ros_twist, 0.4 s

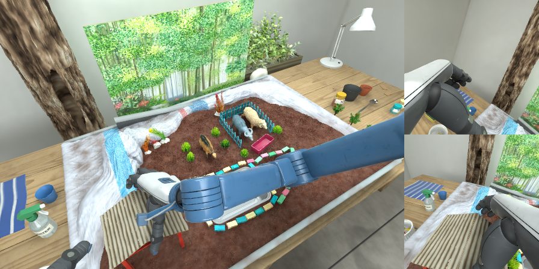R 761 -39 174, 37 29 -88, 70 -71 6, 136, tips 20 -37 162, 30 169 162, 6 170 163, -18 171 158, -40 166 131. L 808 141 407, 38 -79 -48, -92 -27 -29, 136, tips 21 15 175, 30 -148 177, 6 -149 178, -18 -150 173, -40 -147 146. Camera 496 172 763, 23 -68 -70, -96 -29 -3

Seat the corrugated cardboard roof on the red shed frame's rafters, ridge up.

right_twist: {linear: {x: -0.055, y: -0.011, z: 0.145}, angular: {x: 0.06, y: -0.06, z: 0.15}}
right_gripper: {position: 0.136}
right_thumb: {thumb_x: 0.001, thumb_y: -0.005, thumb_z: -0.003}
right_index: {index_x: 0.000, index_y: 0.005, index_z: -0.004}
right_middle: {middle_x: 0.000, middle_y: 0.005, middle_z: -0.004}
right_ring: {ring_x: 0.000, ring_y: 0.005, ring_z: -0.004}
right_little: {little_x: -0.001, little_y: 0.004, little_z: -0.005}
left_twist: {linear: {x: 0.000, y: 0.000, z: 0.000}, angular: {x: 0.00, y: 0.00, z: 0.00}}
left_gripper: {position: 0.136}
left_thumb: {thumb_x: 0.000, thumb_y: 0.000, thumb_z: 0.000}
left_index: {index_x: 0.000, index_y: 0.000, index_z: 0.000}
left_middle: {middle_x: 0.000, middle_y: 0.000, middle_z: 0.000}
left_ring: {ring_x: 0.000, ring_y: 0.000, ring_z: 0.000}
left_little: {little_x: 0.000, little_y: 0.000, little_z: 0.000}
